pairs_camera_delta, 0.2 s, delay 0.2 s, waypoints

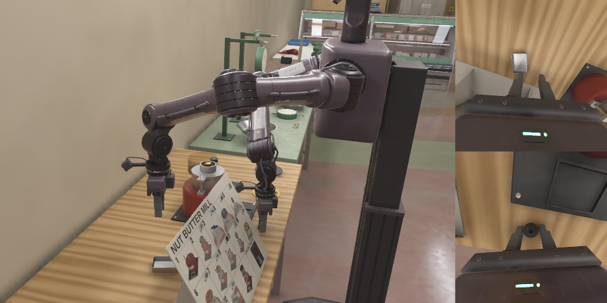R 121 259 1425, -3 93 37, -1 -37 93, 35. L -200 171 1193, -3 93 37, 1 -37 93, 30. Base. Camera 780, 3 -93 -37

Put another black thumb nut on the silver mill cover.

R: position x=-6 y=-42 z=-16 rotation rx=+0.1 ry=+0.2 rz=-0.4 grip=-35 | L: position x=+0 y=+0 z=+0 rotation rx=-0.1 ry=+0.1 rz=+0.3 | base forward=+1 left=+0 turn_left=+0.0
